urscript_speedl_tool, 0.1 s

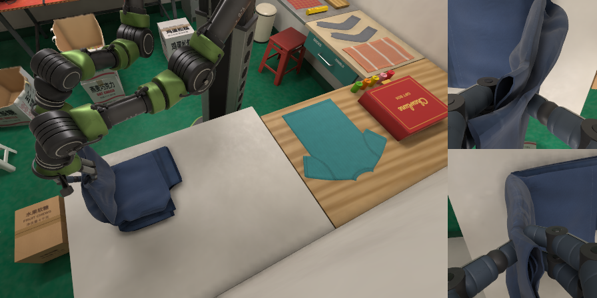R -434 584 357, 6 99 -13, 91 0 41, 0, tips 0 -6 142, 12 9 145, -12 10 146. L -378 594 232, 0 99 12, -90 5 -42, 0, tips 0 6 141, 12 -9 145, -12 -9 144. Base. Camera 865, 4 87 50, 100 -5 0

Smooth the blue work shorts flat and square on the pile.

speedl(in_tool([0.010, 0.058, 0.044, 0.09, -0.01, -0.01]), a=5) # right
rq_move(255) # right
set_thumb([0.000, 0.000, 0.000]) # right
set_index([0.000, 0.000, 0.000]) # right
set_middle([0.000, 0.000, 0.000]) # right
speedl(in_tool([0.002, -0.060, 0.047, -0.12, 0.02, 0.02]), a=5) # left
rq_move(255) # left
set_thumb([0.000, 0.000, 0.000]) # left
set_index([0.000, 0.000, 0.000]) # left
set_middle([0.000, 0.000, 0.000]) # left
set_base([0.000, 0.000, 0.00])
